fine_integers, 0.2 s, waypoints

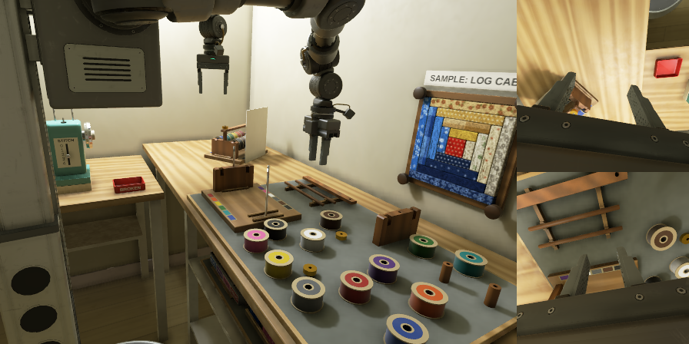R 600 -95 962, 0 0 -100, -7 -100 0, 40. L 451 320 1125, 0 0 -100, -92 39 0, 76. Base. Camera -32 -771 1206, 51 80 -31, 85 -52 4
60019,-9469,96182,31381,-1119,-23,4016,45051,32050,112470,17291,-26188,39,7600,0,0,0

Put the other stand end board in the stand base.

62211,-14811,96020,31370,-1112,52,4016,45045,32031,112487,17293,-26190,35,7600,1,0,1
